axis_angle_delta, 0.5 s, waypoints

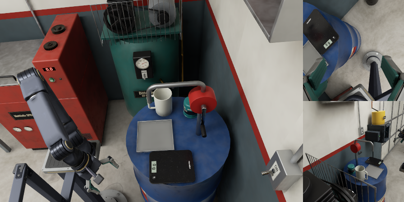R 302 -203 286, 39 -3 -92, -61 -75 -23, 96. Camera 535 -539 1073, -6 66 -75, 100 -1 -9

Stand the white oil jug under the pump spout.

position: 2.7 0.5 -0.9; rotation: -0.43 -0.12 0.89 9.9; gripper: 5.6
